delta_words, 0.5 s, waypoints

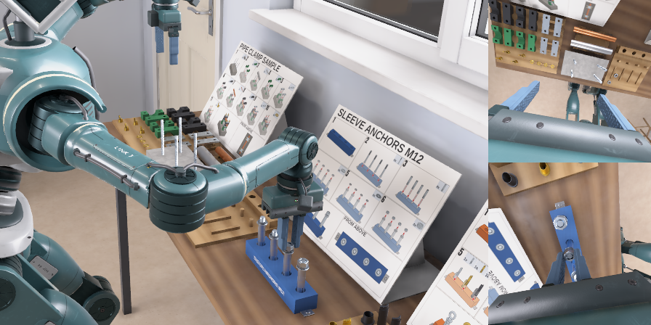R 114 677 1085, -1 100 0, -92 -1 -39, 18. L -188 458 1645, 0 100 0, 40 0 -92, 110. Base. Camera 1547, 1 42 91, 100 -4 0

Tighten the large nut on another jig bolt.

R down 1 tipnear 1 cw 68 tipright 1 close 18 L right 0 B500500500
